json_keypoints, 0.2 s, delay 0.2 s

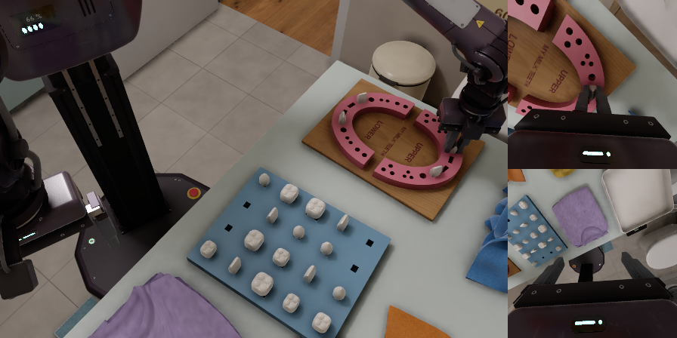R 487 -134 332, 1 1 -100, 1 -100 -1, 110. L 464 608 46, 0 1 -100, 58 81 1, 13. Base. Camera 788 -42 831, -50 27 -82, 49 87 -1
{"right": {"points": [486.4, -134.7, 451.8, 486.9, -68.9, 332.2, 487.6, -198.9, 331.4]}, "left": {"points": [463.6, 606.4, 165.8, 473.6, 621.0, 46.0, 454.5, 594.2, 45.7]}, "base": [0.0, 0.0, 0.000]}

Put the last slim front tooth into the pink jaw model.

{"right": {"points": [487.5, -133.5, 451.6, 487.9, -67.9, 332.0, 488.6, -197.9, 331.3]}, "left": {"points": [464.0, 607.3, 163.6, 479.1, 628.0, 43.9, 450.5, 588.3, 43.4]}}
